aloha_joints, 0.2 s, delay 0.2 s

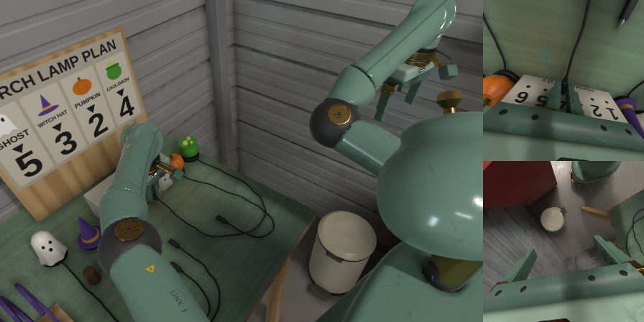R joints 114 -23 65 108 6 151 26, 403 -402 1113, 0 0 -100, 0 100 0, 110. L joints 104 9 -102 40 122 -95 79, 696 150 898, 14 5 -99, -33 95 0, 11. Torso joints 243. Base. Camera 102 265 1551, 59 -41 -69, -58 -81 -2
[1.821, 0.156, -1.783, 0.707, 2.136, -1.650, 1.380, 0.10, 1.990, -0.408, 1.136, 1.879, 0.108, 2.636, 0.455, 1.00, 0.243, 0.000, 0.000, 0.000]

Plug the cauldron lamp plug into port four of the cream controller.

[1.827, 0.167, -1.786, 0.730, 2.118, -1.637, 1.392, 0.00, 1.990, -0.409, 1.136, 1.880, 0.108, 2.636, 0.455, 1.00, 0.243, 0.000, 0.000, 0.000]
